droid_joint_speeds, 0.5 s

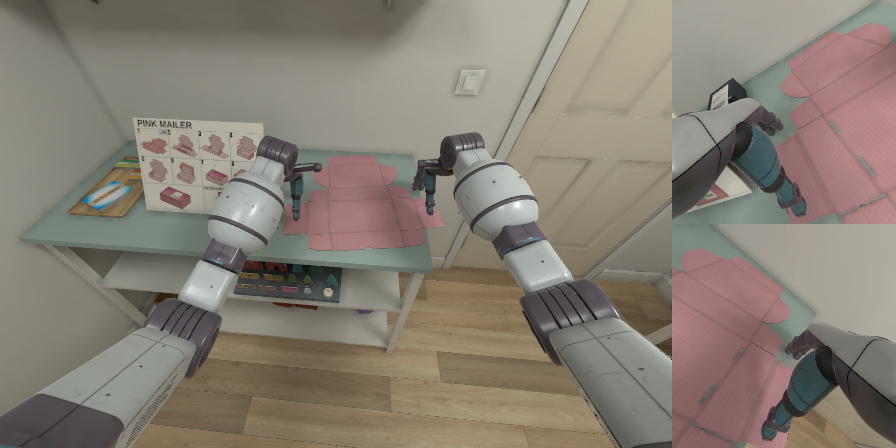R joints 67 19 -31 62 32 -71 7, 915 -214 850, -14 -2 -99, 98 16 -14, 119, tips 21 -14 152, 30 130 154, 6 130 154. L joints 54 14 -18 80 11 -84 23, 845 206 853, -13 -2 -99, -98 -16 14, 119, tips 21 14 152, 30 -130 154, 6 -130 154. Torso joints 512. Base. Head 6 47. Camera 172 8 1484, 68 7 -73, 10 -99 0

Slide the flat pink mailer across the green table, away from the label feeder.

[-0.02, -0.02, 0.00, -0.07, -0.01, 0.08, -0.02, 0.00, 0.000, 0.000, 0.000, 0.000, 0.000, 0.000, 0.000, 0.000, 0.000, -0.03, -0.01, -0.01, -0.06, -0.01, 0.08, 0.00, 0.00, 0.000, 0.000, 0.000, 0.000, 0.000, 0.000, 0.000, 0.000, 0.000, 0.000, 0.000, 0.000, 0.000, 0.00, 0.00]
